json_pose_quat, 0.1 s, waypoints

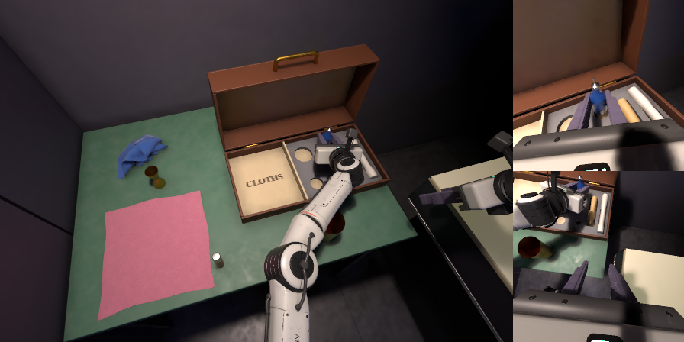R 518 -158 1021, 36 9 -93, 24 -97 0, 50. L 818 28 884, 87 -2 -50, -2 -100 0, 32. Base. Camera 253 280 1584, 53 -1 -85, -3 -100 -1
{"right": {"position": [0.518, -0.158, 1.021], "rotation": [0.021, -0.974, -0.120, -0.190], "gripper": 0.050}, "left": {"position": [0.818, 0.028, 0.884], "rotation": [0.004, 0.866, -0.009, 0.500], "gripper": 0.032}, "base": [0.000, 0.000, 0.000]}

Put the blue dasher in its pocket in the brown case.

{"left": {"position": [0.816, 0.028, 0.881], "rotation": [0.005, 0.878, -0.009, 0.479], "gripper": 0.023}}
